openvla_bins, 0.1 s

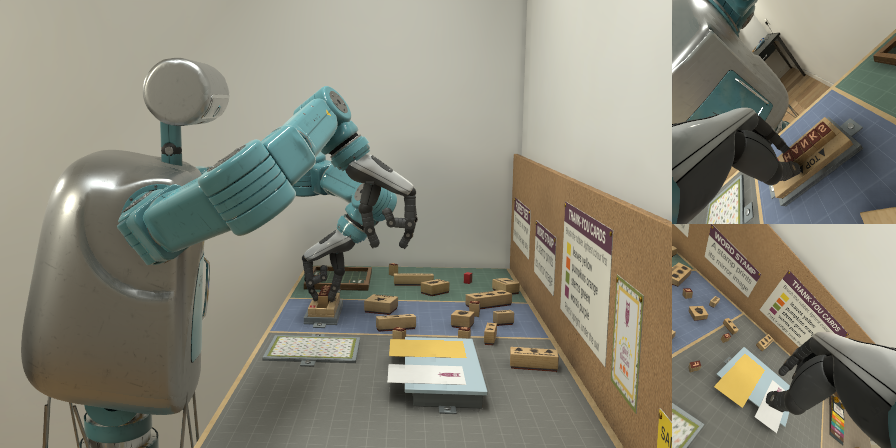R 84 24 1183, 0 99 15, 99 2 -11, 17, tips 15 24 124, 16 69 126, 6 44 74. L -26 142 1512, 1 99 16, 100 0 -8, 7, tips 15 -31 125, 15 -62 125, 6 -45 63. Base. Camera 1276, 0 -99 -16

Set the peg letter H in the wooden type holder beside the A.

128 128 128 128 128 128 47 128 128 128 128 128 128 128 128 128 128 128 128 128 128 128 20 127 129 128 128 126 128 128 128 128 128 128 128
